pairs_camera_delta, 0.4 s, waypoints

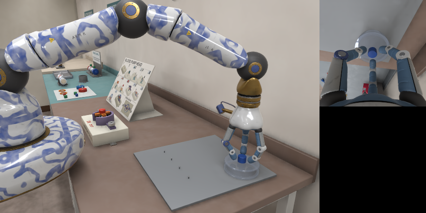R 238 137 686, 1 95 31, 99 -5 11, 35, tips 0 -25 147, 22 12 147, -22 13 147. Base. Camera 411, -2 -95 -31

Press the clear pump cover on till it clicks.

position x=+0 y=+2 z=+0 grip=-6 thumb thumb_x=+0 thumb_y=+4 thumb_z=+0 index index_x=-4 index_y=-2 index_z=+0 middle middle_x=+3 middle_y=-2 middle_z=+0 | base forward=+0 left=+0 turn_left=+0.0
